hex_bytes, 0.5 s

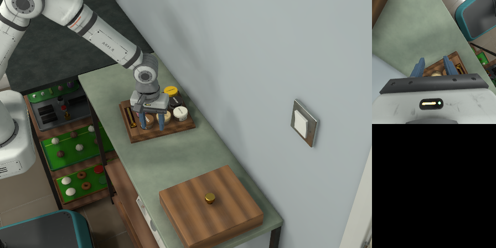R -148 1061 1128, 0 100 0, -98 0 20, 48. Base. Camera 1186, -3 68 73, 100 4 0

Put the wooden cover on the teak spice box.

C093B5808800807C72909800800800
